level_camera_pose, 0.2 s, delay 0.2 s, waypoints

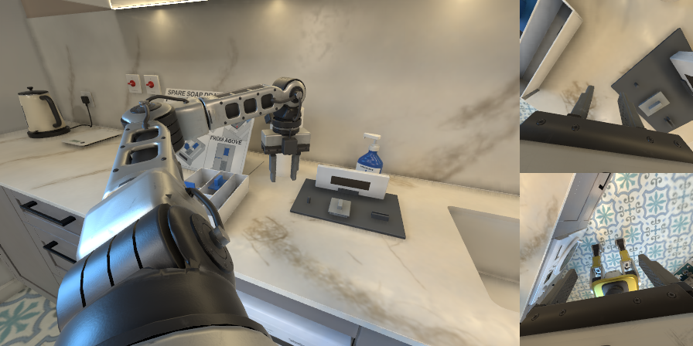R 228 140 -19, 0 100 0, 38 0 -93, 110. L 61 284 541, 0 100 0, 98 0 18, 44. Head 68 27. Camera 388, 0 45 89, 100 0 0
R557535245500600500538500407110 L515571385500600500598500518044 E500500

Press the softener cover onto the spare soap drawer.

R557535245500600500537500407110 L524571385500600500600500502044
